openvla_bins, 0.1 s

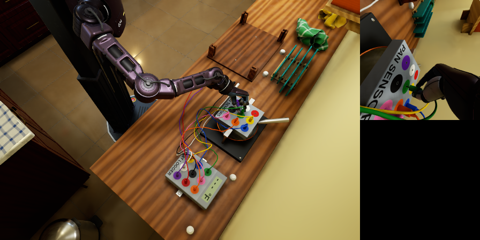R 262 -41 891, 27 93 26, 93 -32 18, 2, tips 14 30 105, 13 51 106, 6 37 56, -8 35 49, -18 35 45. Base. Camera 942, -2 -46 -89

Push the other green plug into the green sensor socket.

128 129 129 128 128 128 0 128 129 128 128 127 128 128 128 128 128 128 128 129 128 127 128 128 128
